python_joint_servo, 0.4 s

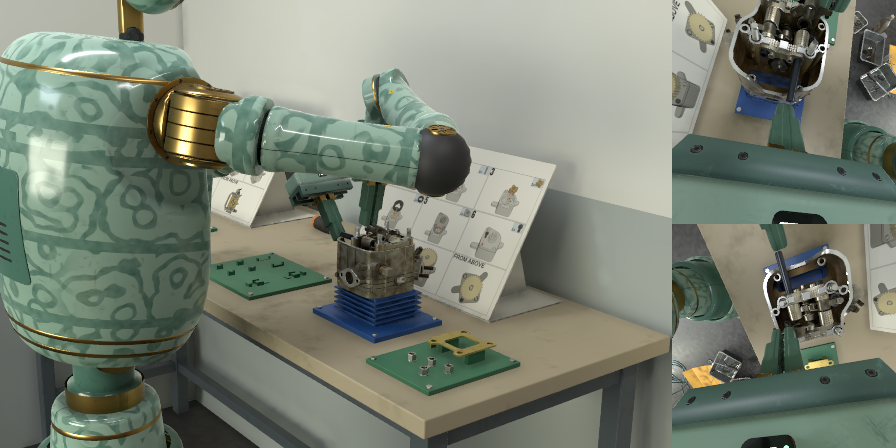R joints 87 46 -74 118 -125 114 128, 415 -158 196, -6 14 -99, 99 -8 -7, 4. L joints 60 23 -61 107 97 -87 5, 436 -42 140, 0 -63 -78, -100 -1 0, 0. Torso joints 312. Base. Camera -551 -1404 606, 57 78 -26, 81 -58 1
right.servo_j([1.514, 0.800, -1.299, 2.055, -2.189, 1.998, 2.235])
right.gripper.move(0.004)
left.servo_j([1.048, 0.394, -1.056, 1.862, 1.695, -1.518, 0.092])
left.gripper.move(0.000)
torso.move(0.312)
base.move(0.000, 0.000, 0.000)

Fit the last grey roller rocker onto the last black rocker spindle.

right.servo_j([1.609, 0.735, -1.411, 2.097, -2.304, 2.081, 2.223])
